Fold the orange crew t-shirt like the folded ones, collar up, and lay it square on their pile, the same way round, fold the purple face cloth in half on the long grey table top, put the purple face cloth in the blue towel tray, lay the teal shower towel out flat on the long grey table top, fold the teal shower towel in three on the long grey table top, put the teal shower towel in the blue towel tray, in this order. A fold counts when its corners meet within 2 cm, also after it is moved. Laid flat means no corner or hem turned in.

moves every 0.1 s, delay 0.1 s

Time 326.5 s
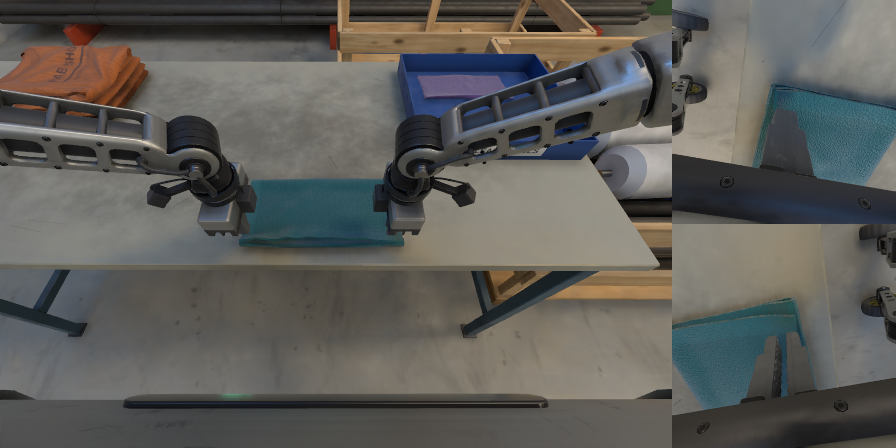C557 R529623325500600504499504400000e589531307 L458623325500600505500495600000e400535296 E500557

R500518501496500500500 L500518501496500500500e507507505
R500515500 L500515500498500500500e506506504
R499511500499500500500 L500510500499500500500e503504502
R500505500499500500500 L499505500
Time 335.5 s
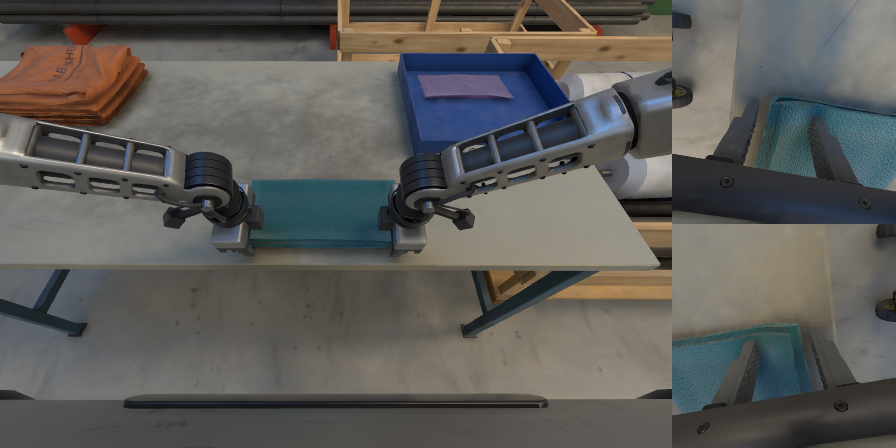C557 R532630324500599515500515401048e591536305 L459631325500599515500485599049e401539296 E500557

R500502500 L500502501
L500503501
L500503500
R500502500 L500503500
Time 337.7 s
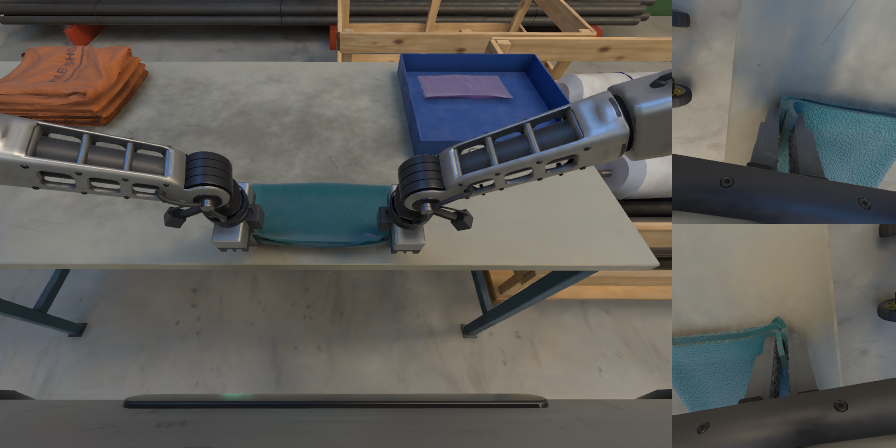C557 R531631325500599516500516401008e590536306 L459631325500599515500485599010e401540297 E500557

L499504499500500501496
L499504499
R502503500500500499497 L499504498499500500500
hold
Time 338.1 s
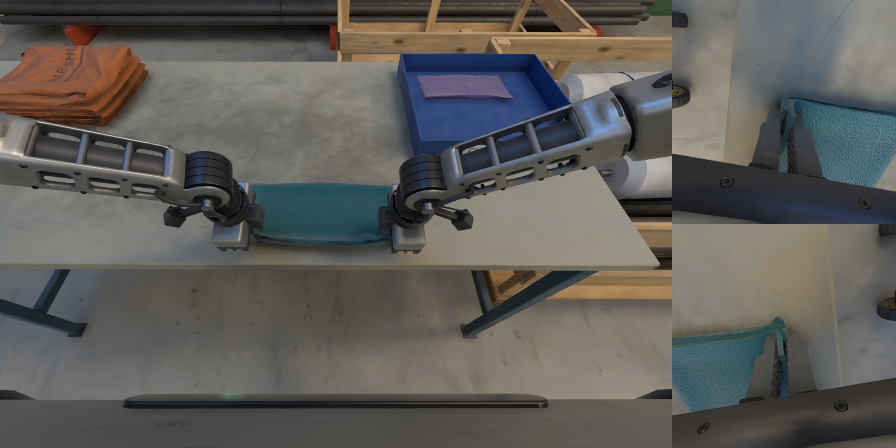C557 R531631325499599515500515401008e590536306 L459630325500599516501484599009e401539296 E500557

R502504500499500499497 L499504498499500500497
R502504499499500499497 L499504498499500500497
R502503499500500499497 L499504499499500501497
L498504499499499501497
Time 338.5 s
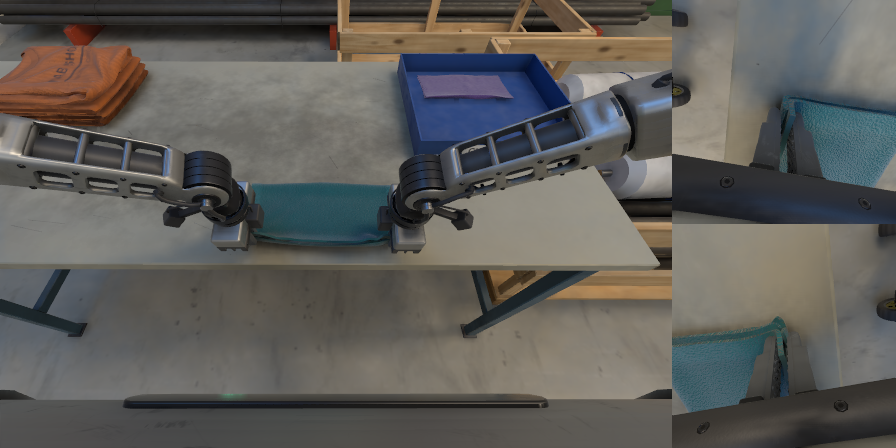C557 R531631325500599516500516401008e590536306 L459630325500599516501484599008e401539296 E500557

R502504500 L498504498499499500497
hold
R502502500499500499497 L499504499
R502496502 L499498500
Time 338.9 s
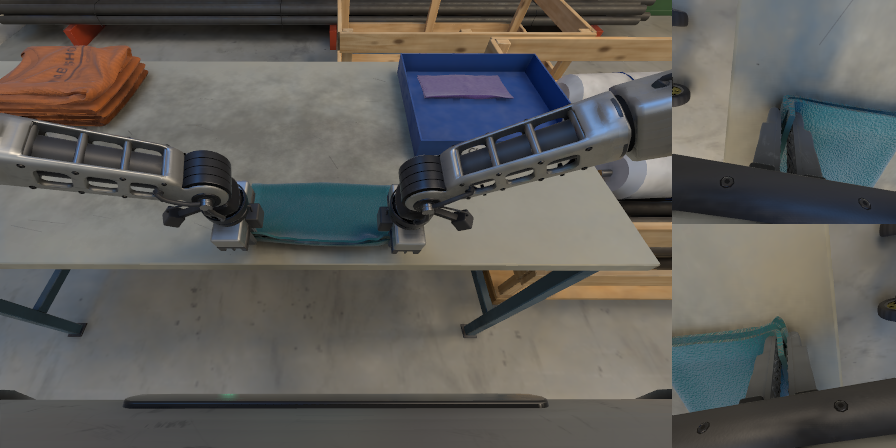C557 R531631325500599516500516401008e590536306 L459630325500599516500484599008e401539296 E500557

R502488504500500499497 L498490502499500501497
R502478507501500500497 L498482506500500501500
R501472510502500500497 L499475508502500500500
R501471512503500499497 L500472510503500500500
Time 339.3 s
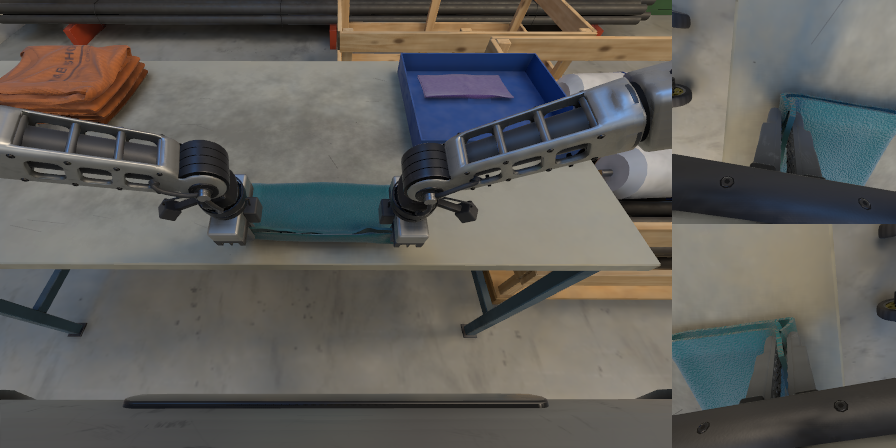C557 R532624327500599516500516401008e592531305 L459624327500599516500484599007e399535295 E500557

R500471513503501499500 L499472513503500500500
R501472516504501500500e501481498 L500473515504500500500
R501472517505500500500e502482497 L500473516504500500500e500484501
R500472517505500500500e502484497 L500472517504500500500
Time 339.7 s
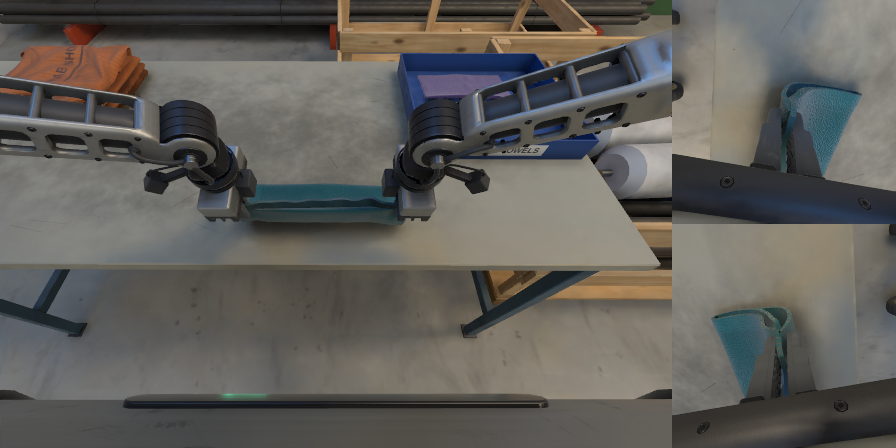C557 R532611333500598521500521402008e594523304 L459612333500598521501479598007e398529295 E500557

R500473517505500500500 L500472517505500500500
R500473515504500500497 L499472515505500501500
R500471513504500500500 L500471513505499500500
R500471511505500499500 L500471512504499500500
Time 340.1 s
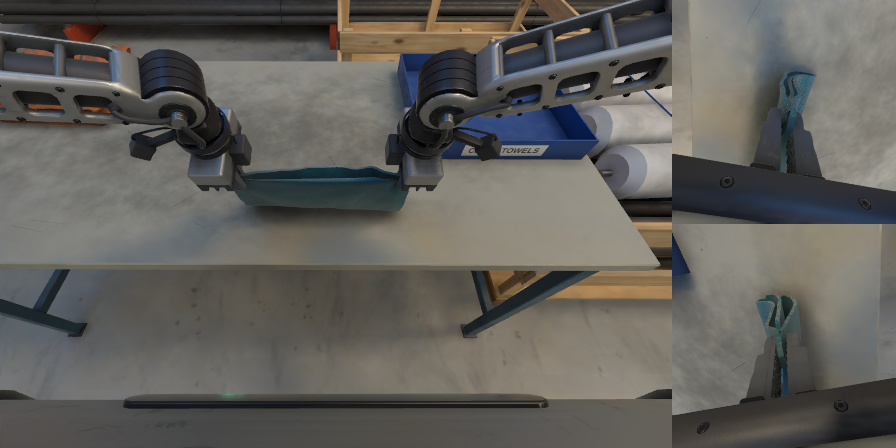C557 R532599340500596527500527404008e595517302 L459599340500596527501473596007e398524294 E500557

R500470510504500499500 L500471511504500500500
R500470510504500500500 L500470510504501500500
R500470509504500500500 L500470508504500500500
R500469507504500500500 L500469508504500501500
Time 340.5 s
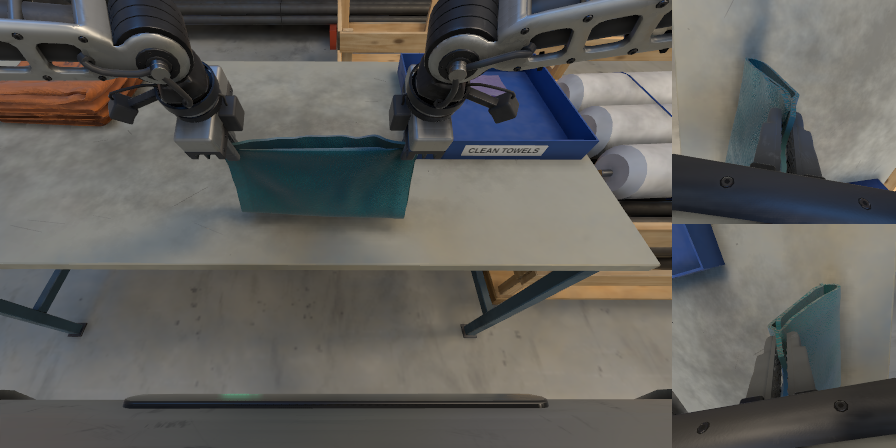C557 R532585344500594533500533406008e596511300 L459586344500595533500467595007e397519292 E500557

R500470507504500500500 L500470507504500500500e501486497
R500477505503500500500 L500476505503500500497e499487496
R500484503502500500500 L500484503502500500500
R500492502 L500492502
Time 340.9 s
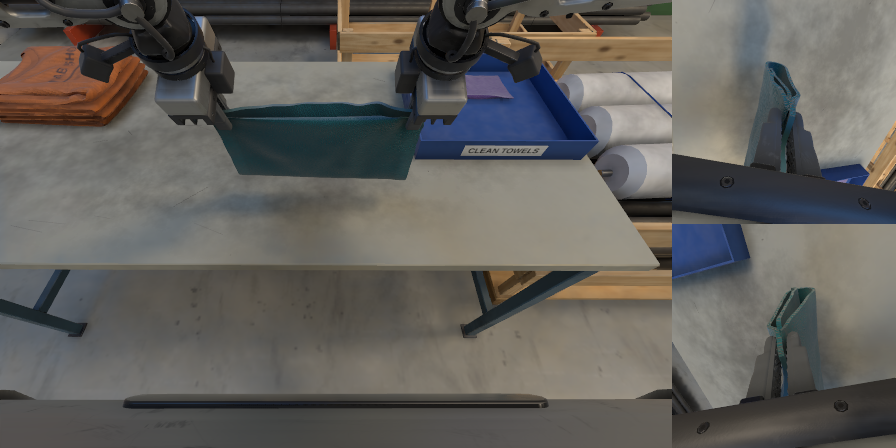C557 R532574347500593537500537407008e596507298 L459574347500593537500463593007e397514291 E500557

R500497501
hold
hold
hold
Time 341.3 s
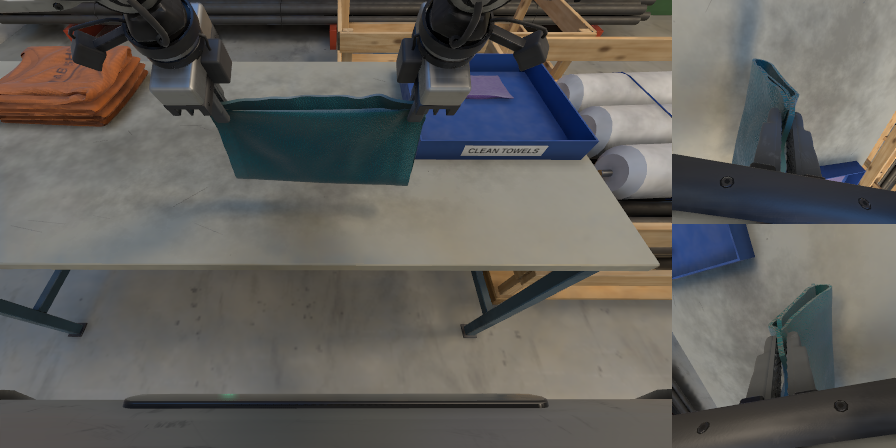C557 R532573347500593538500538407008e596507298 L459573347500593537500463593007e397514291 E500557

hold
hold
hold
hold
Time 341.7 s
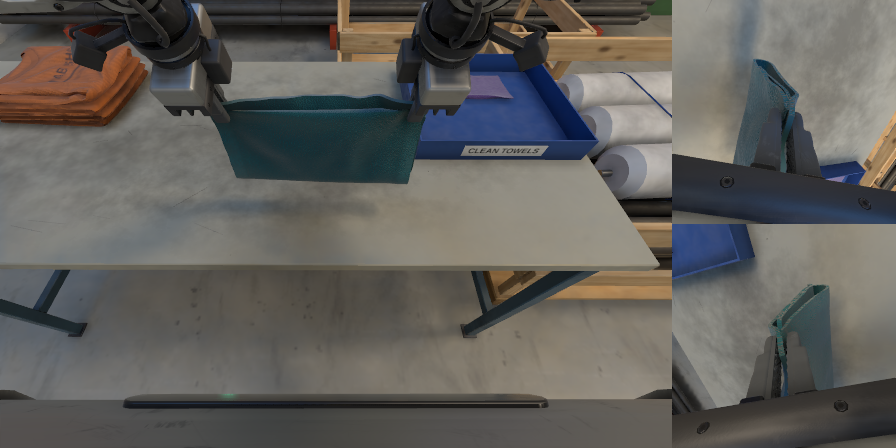C557 R532573347500593538500538407008e596507298 L459573347500593537500463593007e397514291 E500557

hold
hold
hold
hold
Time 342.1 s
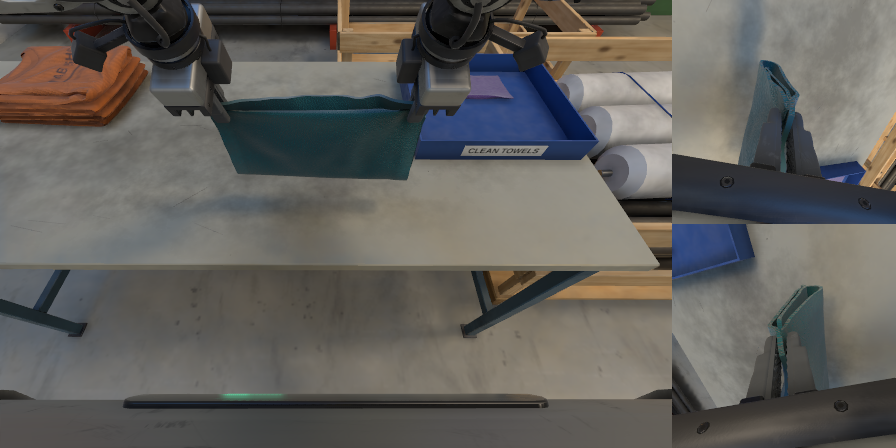C557 R532573347500593538500538407008e596507298 L459573347500593537500463593007e397514291 E500557

hold
hold
hold
hold
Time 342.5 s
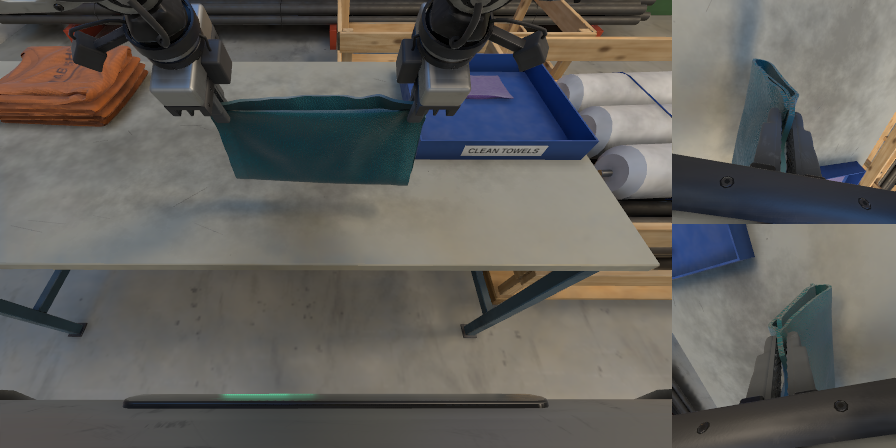C557 R532573347500593538500538407008e596507298 L459573347500593537500463593007e397514291 E500557

hold
hold
hold
hold
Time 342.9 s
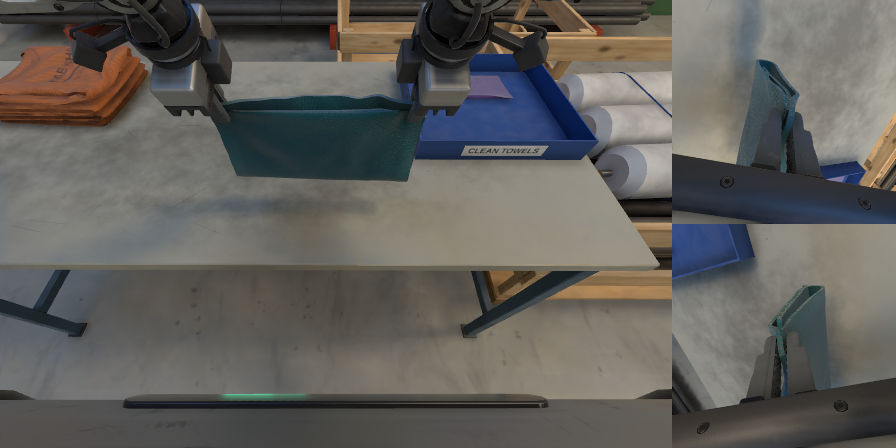C557 R532573347500593538500538407008e596507298 L459573347500593537500463593007e397514291 E500557

hold
hold
hold
hold
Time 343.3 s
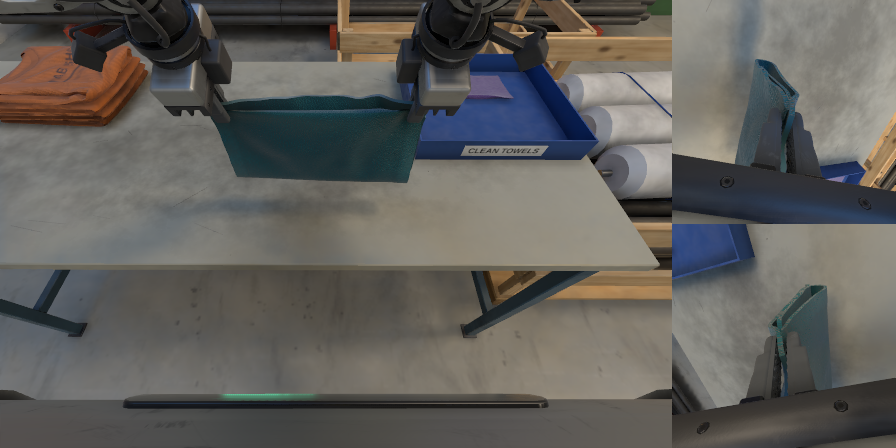C557 R532573347500593538500538407008e596507298 L459573347500593537500463593007e397514291 E500557

hold
hold
hold
hold
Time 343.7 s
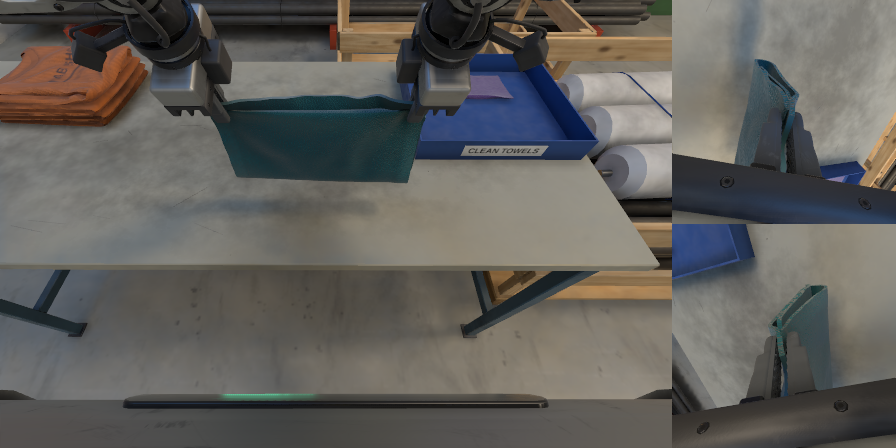C557 R532573347500593538500538407008e596507298 L459573347500593537500463593007e397514291 E500557

hold
hold
hold
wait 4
B500500498
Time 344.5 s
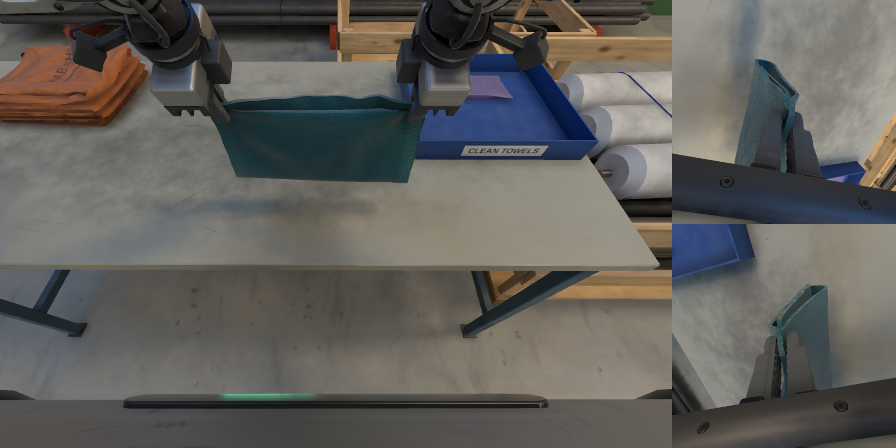C557 R532573347500593538500538407008e596507298 L459573347500593537500463593007e397514291 E500557

B501500493
B501500484
B501500475
R502500500501500500500 B502500467
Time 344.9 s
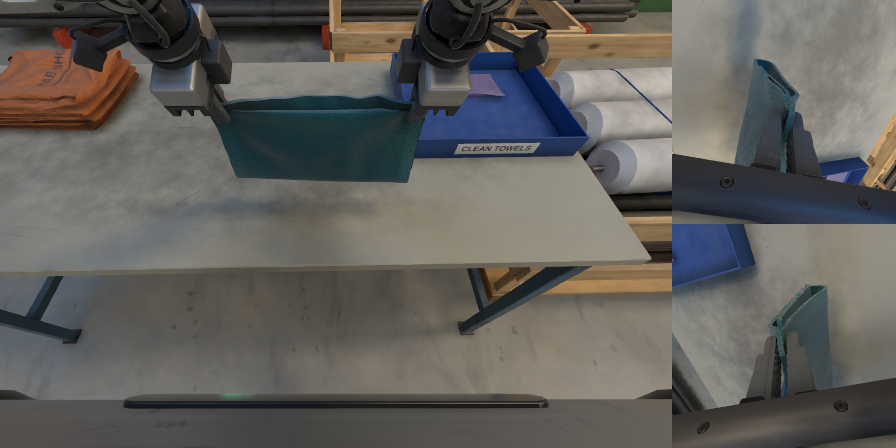C557 R532573347500593538500538407008e596507298 L459573347500593537500463593007e397514291 E500557

L501499500 B503500459
R501500500 L501500501501500501500 B503500451
B504500444
B504500438
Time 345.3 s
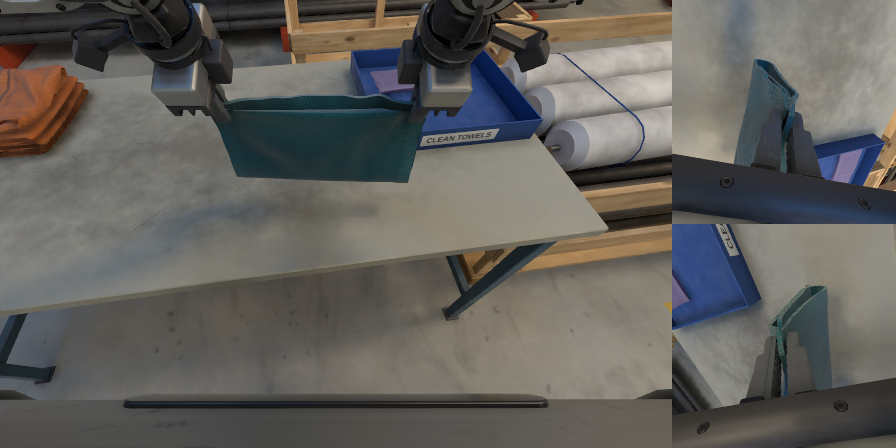C557 R532573347500592538500538408008e597507298 L460573347500593538500462593007e397514291 E500557

B504499433
R501500500 B504499429
B505500425
L501499500500501500500 B505500423
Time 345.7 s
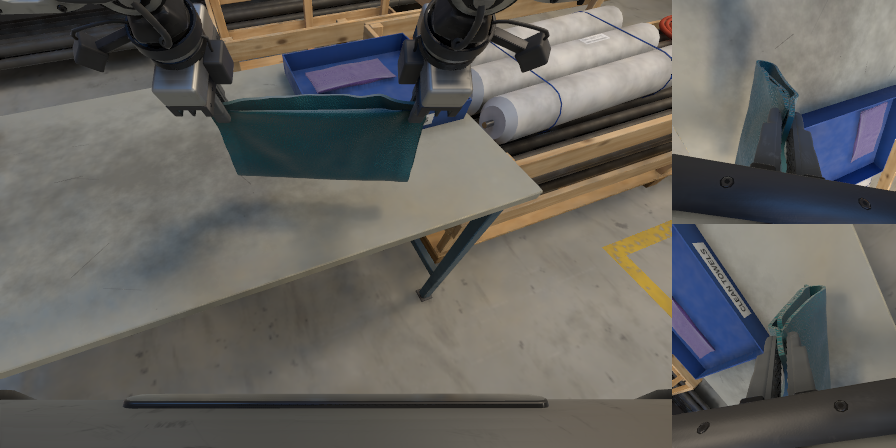C557 R532573347500592538500538408008e597507297 L459573347499593538500462593007e397514291 E500557

L500500500 B505500421
R501500500500501500500 B505500420
B505500421
B505499423
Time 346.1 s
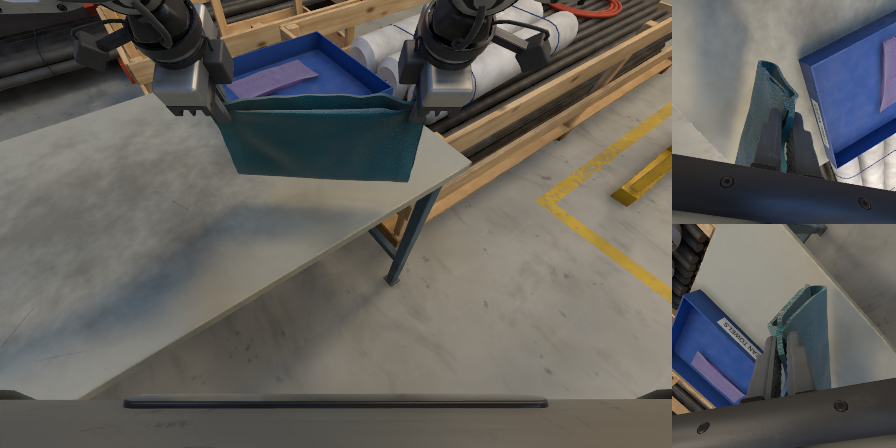C557 R532573347500592538500538408008e597507297 L460573347500593538501462593007e397514291 E500557

B505499425
B505500427
R500500499500500500497 B504500432
R499499499 B504500437
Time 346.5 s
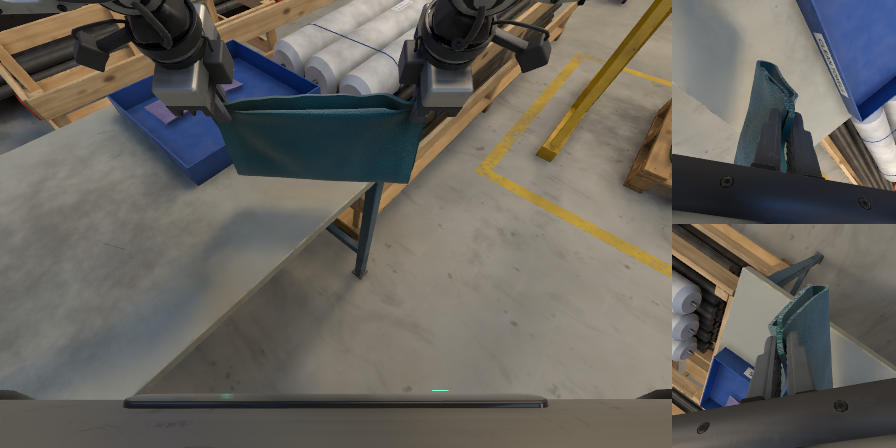C557 R532573347500592538500538408008e597507297 L460573347500593538501462593007e397514291 E500557

B504500443
B503500450
R499500501 B502499457
L499499499 B502500465
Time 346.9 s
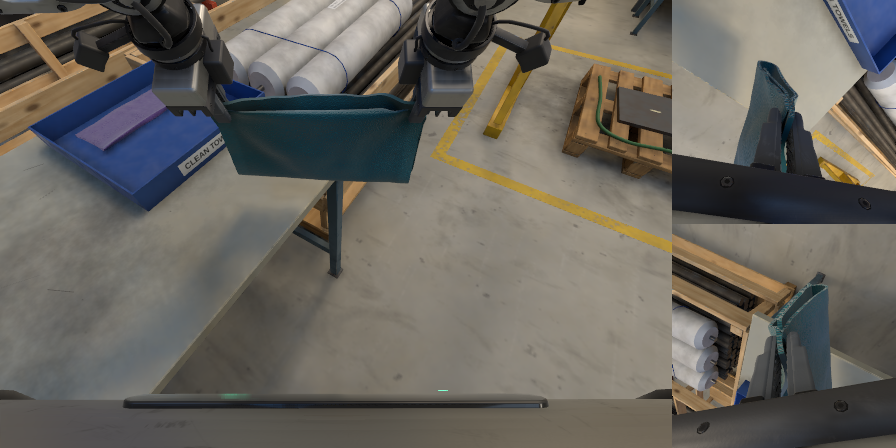C557 R532573347500592539500539408008e597507297 L460573347500593538500462593007e397514291 E500557

B502500473
B501500482
L499500500500500500500 B501500491
R499500499 L499500499 B504500497
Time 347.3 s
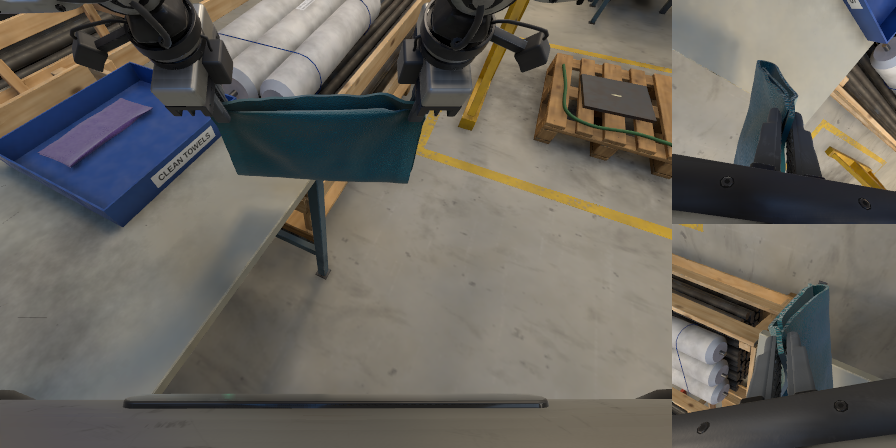C557 R532573347500592539500539408007e597507298 L459573347500593538500462593007e397514291 E500557

R499500500 B515500500
B530500500
B543500500
B552500500
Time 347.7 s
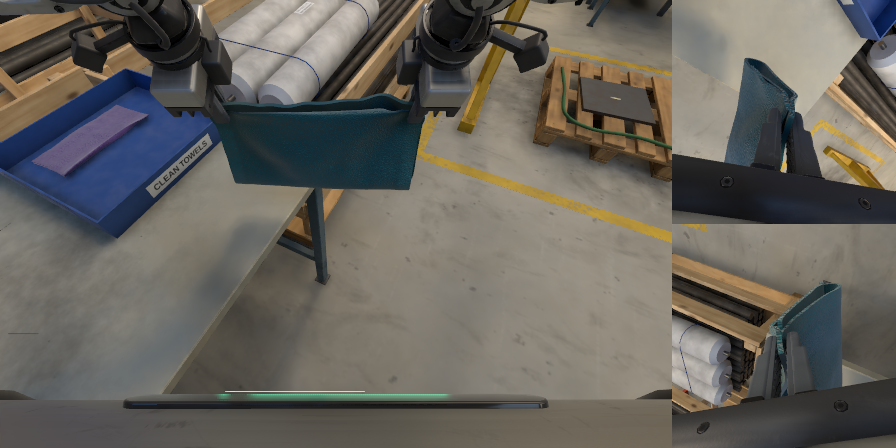C557 R532573347500592539500539408007e596507298 L459573347500593538500462593007e397514291 E500557

B556500500
B555500499
B548500499
B537500500
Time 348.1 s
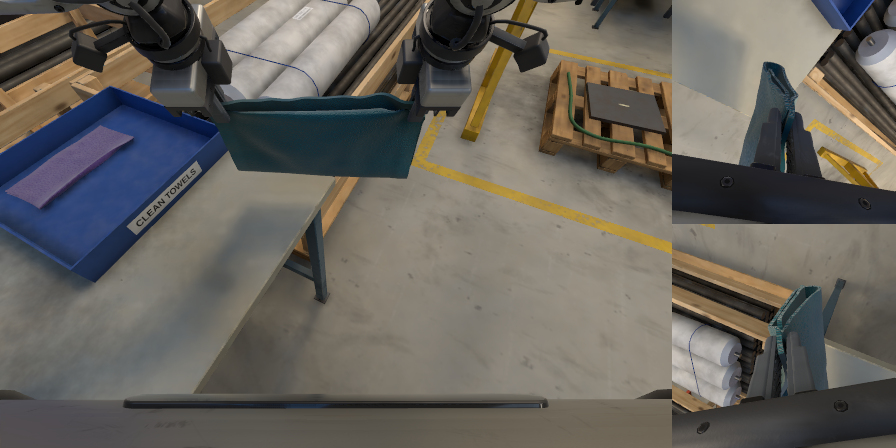C557 R532573347500592538500538408007e597507297 L459573347500593537500463593007e397514290 E500557

B523500500
B508500501
B500500506
B500500514
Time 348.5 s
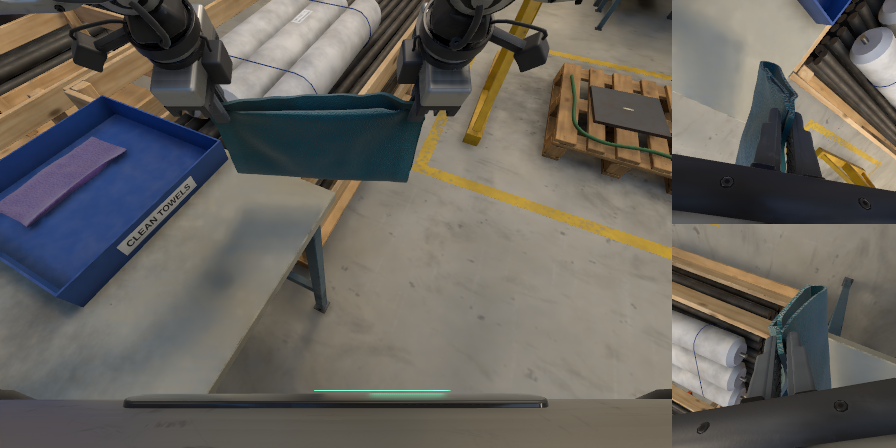C557 R532573347500592538500538408007e596507298 L459573347500593538500462593007e397514291 E500557

B503500524
R499501502 L498501502 B505500533
B507500542
B508500550
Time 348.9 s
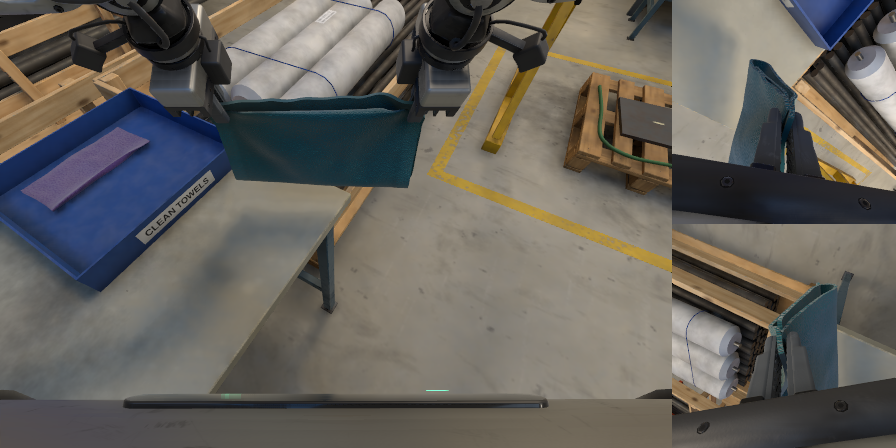C557 R532573347500592539500539408008e596507298 L459573347500593538500462593007e397514291 E500557

R499500500 B508501557
L499500500 B509501562
B510500568
L499500500500499500500 B510500573
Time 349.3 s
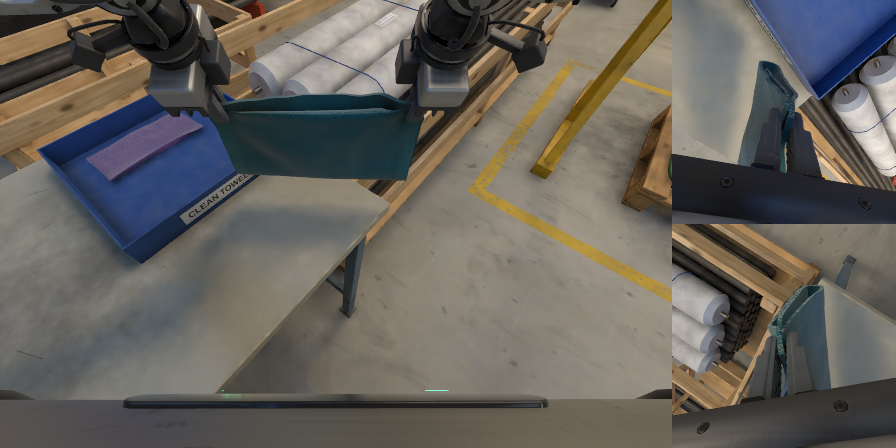C557 R532573347500592538499538408007e596507298 L459573347500593538501462593007e397514291 E500557

L500500500 B510501576
B511501577
B511501578
B511501578
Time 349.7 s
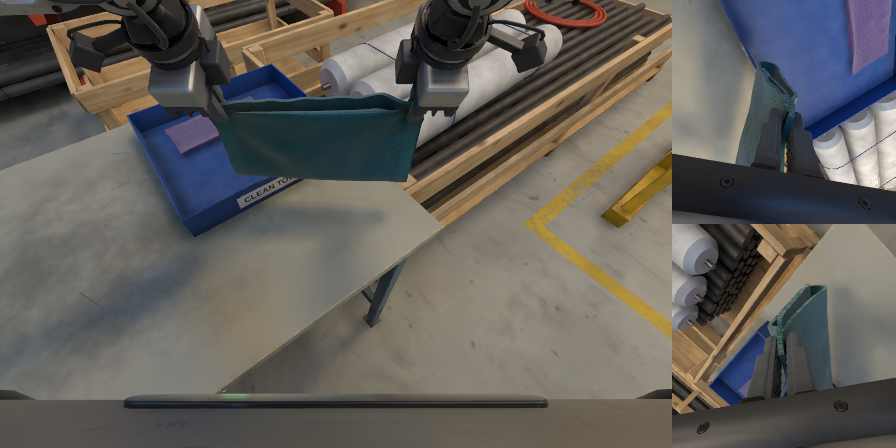C557 R532573347500592538499538408007e596507298 L459573347500593538500462593007e397514291 E500557

B511501577
B510501575
L500500500500499500500 B510500571
B509500566
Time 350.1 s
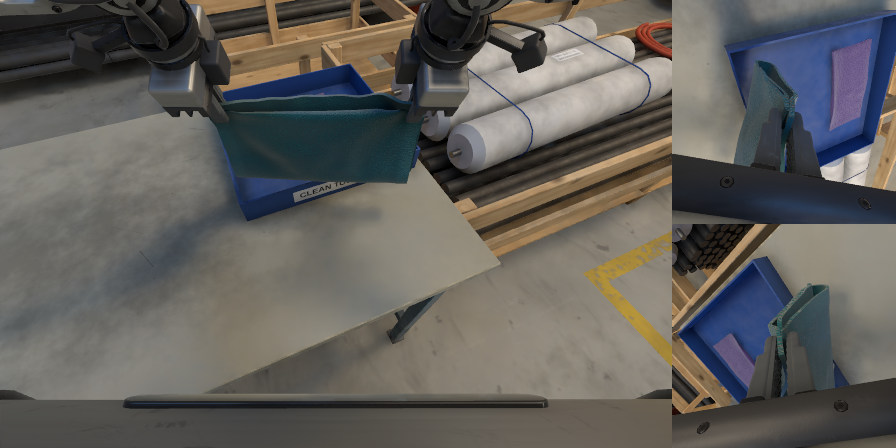C557 R532573347500592538499538408007e596507298 L459573347500593538500462593007e397514291 E500557

B508501560
B507501553
B507500545
L501499500 B506500537
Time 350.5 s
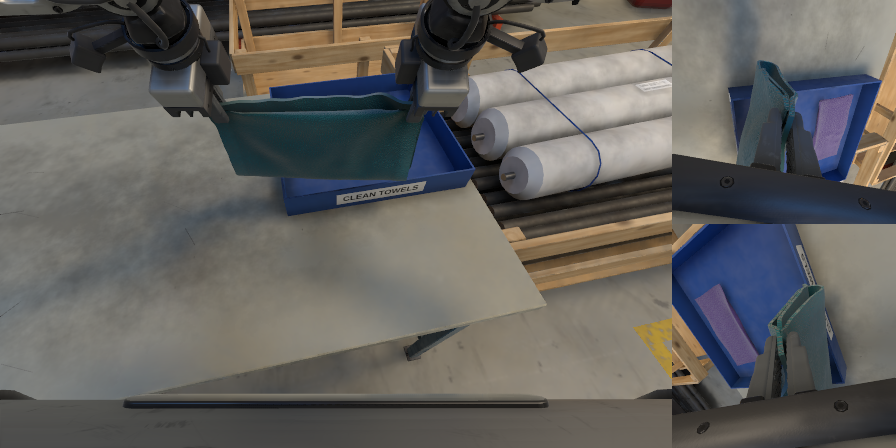C557 R532573347500592538499538408007e596507298 L459573347500593538500462593007e397514291 E500557

B504500529
B502500520
R501499499 B501500510
L501500500500500500500
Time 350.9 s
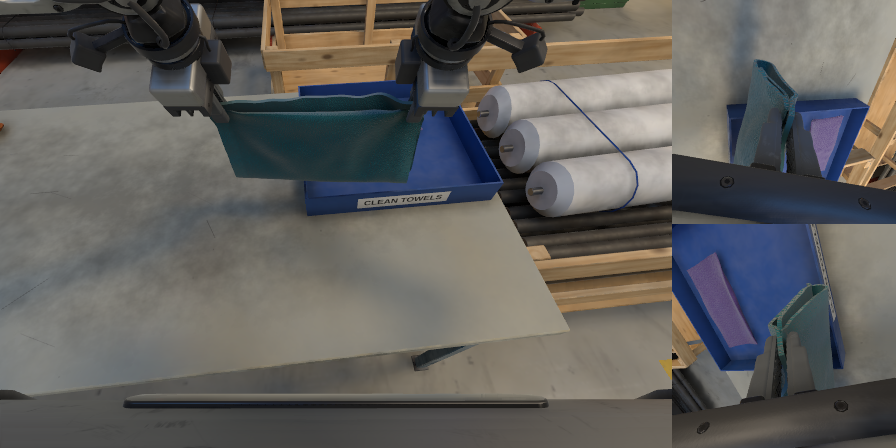C557 R532573347500592538499538408007e596507298 L459573347500593538500462593007e397514291 E500557

R502500500500499500500
hold
hold
hold
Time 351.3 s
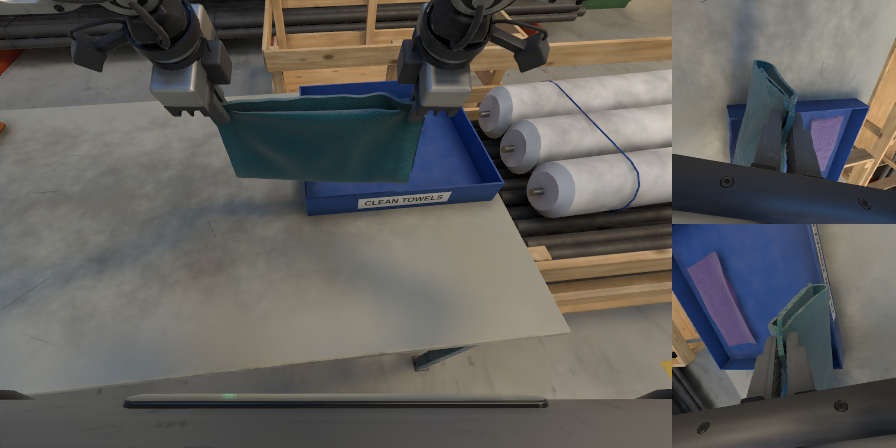C557 R532573347500592538500538408007e597507298 L459573347500593538500462593007e397514291 E500557

R500500500
hold
hold
hold
hold
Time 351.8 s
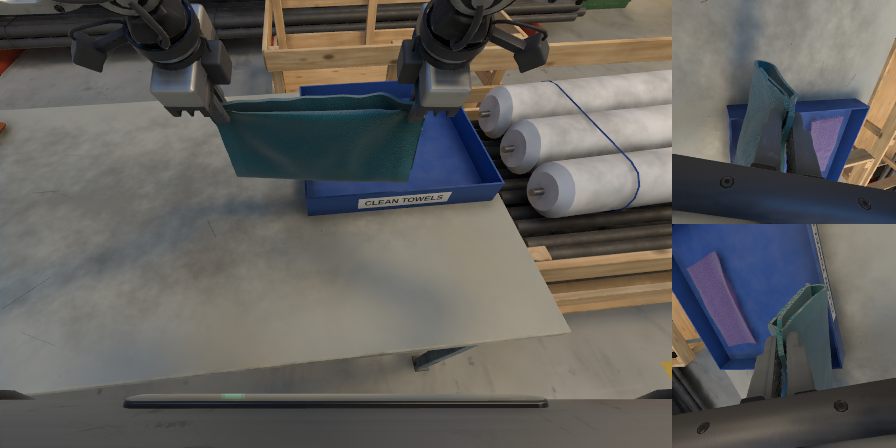C557 R532573347500592538500538408007e597507298 L459573347500593538500462593007e397514291 E500557

hold
hold
R508500507502499500500 L508500505502499500500
R516500514503499500500 L517500511503499500500
R524500521504498500500 L524500516504498500500
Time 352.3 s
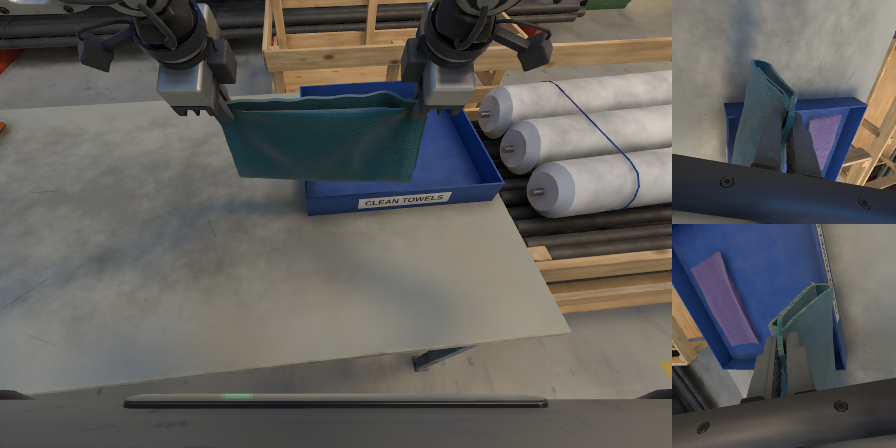C557 R535573350500591540500540409007e599508297 L463573349499592540500460592007e400514294 E500557

R527500525505498500500 L527500519505498500500
R527500526506498500500 L527500520506498500500
R525500527506498500500 L526500521507498500500
R524501527506498500500 L524500522507498500500
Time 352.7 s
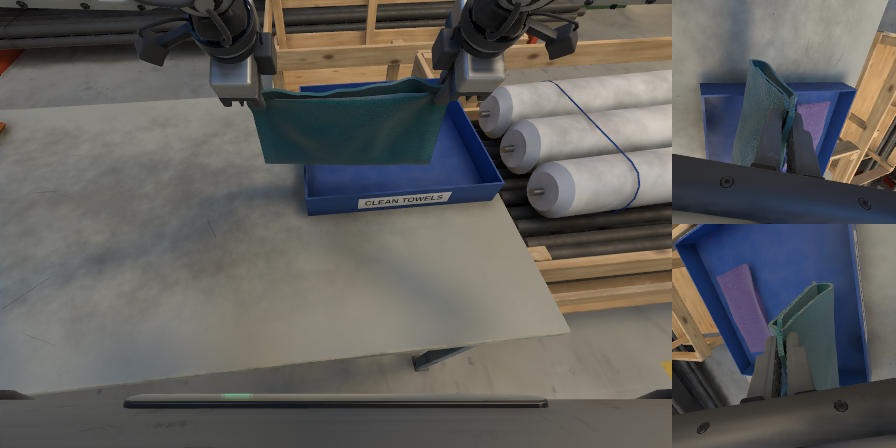C557 R547573362498588547503548412007e605512293 L474573358498588547498453588007e411514302 E500557

R523501527506498500500 L523501522506497500500
R521501527506497500500 L522501522506498500500
R520501527507498500500e504505498 L520501523507498500500
R518502527507498500500e501503500 L518502524507498500500
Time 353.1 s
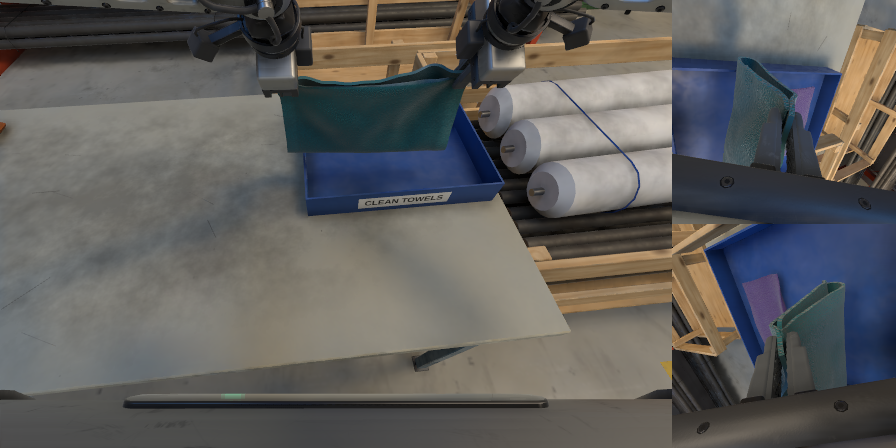C557 R556574374496583555505555417007e607515292 L484574368496584555495445583007e423515307 E500557

R516502527506498500500 L517502524506498500500
R515502527506498500500 L515502524506498500500
R513503527506498500500 L513503524507498500500
R512506527507499500500 L512505525507499500500
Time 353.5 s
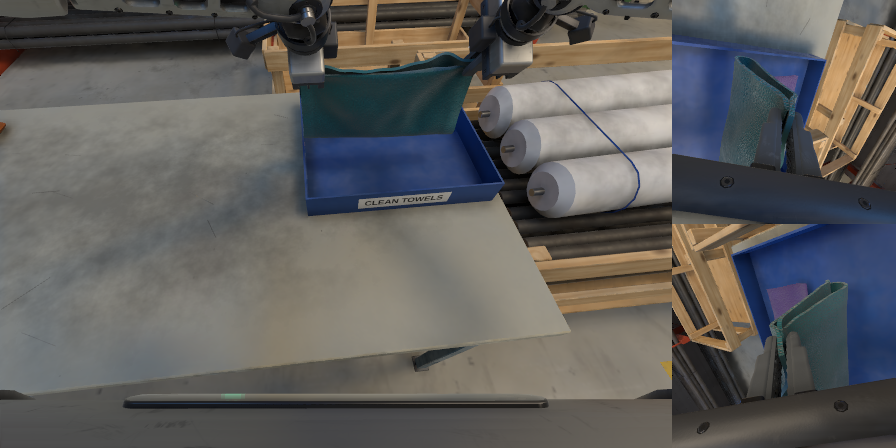C557 R563575386494578562507562422007e606518294 L491575379494578562493438578007e433518310 E500557

R511509527507500500500 L511509526507500501500
R510514528507500501497 L510513527507500501500
R509517528507500501500 L509518527507500500500
R509520527506500500500 L508521528507500500500
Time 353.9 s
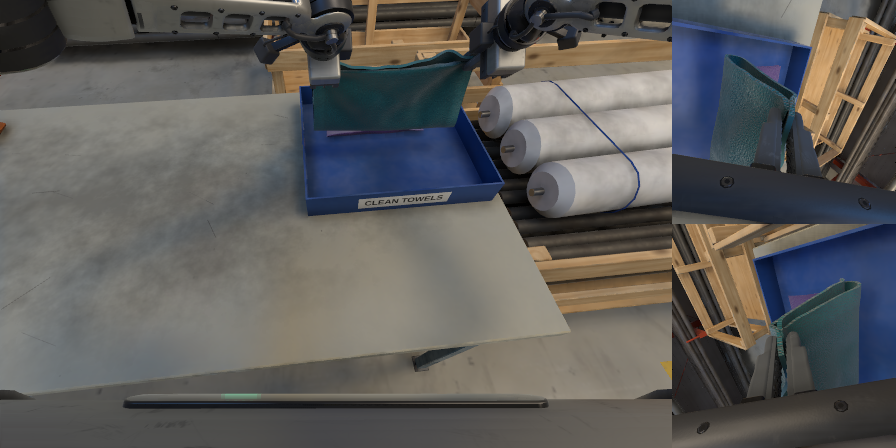C557 R568581398493572569507570429007e603524298 L496581391493572569493431572007e442525312 E500557

R507521526506500500500 L507522527507500501500
R505518521506500500500 L505518522505500501500
R503512515504500500500 L502512515504500500500
R501505507502500500500 L500505507
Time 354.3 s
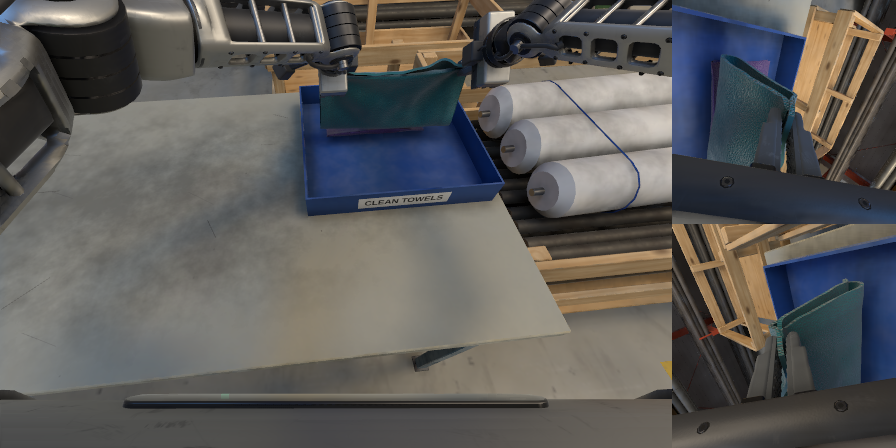C557 R570589408493567574507574434007e597531302 L498589401492567574493426567007e451533312 E500557

R500501502 L500501502
R501499500501500500500
hold
hold
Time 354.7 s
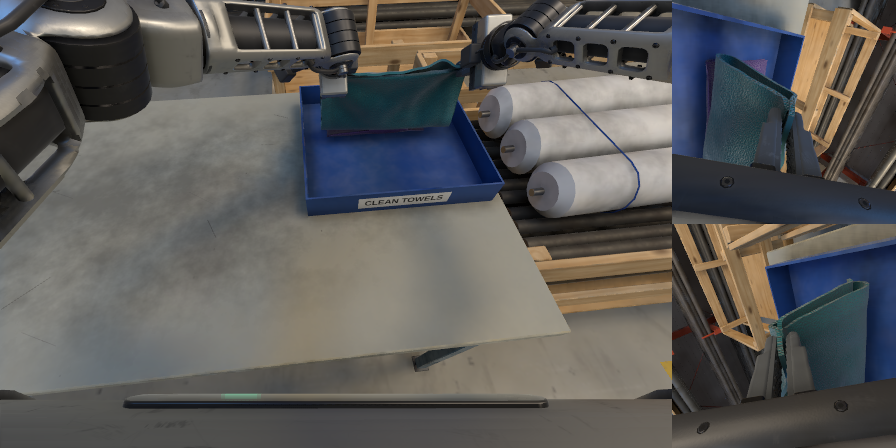C557 R570589408493566575507575434007e597531302 L498589401493566574494425566007e452533313 E500557

hold
L500500500501501500500
L500500500
hold
